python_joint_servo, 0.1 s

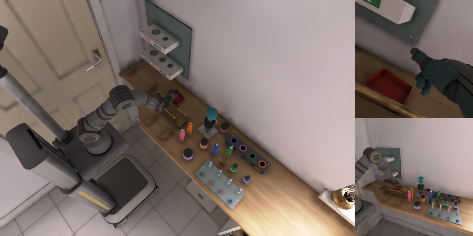R joints 30 41 20 114 -36 -22 32, 565 -14 91, 24 32 -92, 97 -12 21, 0, tips 54 80 67, 19 51 76, 4 52 80. Torso joints 591. Base. Camera 24 -636 1223, 36 37 -86, 72 -69 1
arm.servo_j([0.527, 0.709, 0.355, 1.981, -0.635, -0.392, 0.556])
arm.gripper.move(0.000)
arm.move_thumb(0.054, 0.080, 0.067)
arm.move_index(0.019, 0.051, 0.076)
arm.move_middle(0.004, 0.052, 0.080)
torso.move(0.591)
base.move(0.000, 0.000, 0.000)

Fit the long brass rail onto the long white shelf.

arm.servo_j([0.493, 0.747, 0.331, 1.958, -0.601, -0.410, 0.529])
arm.move_middle(0.004, 0.051, 0.080)
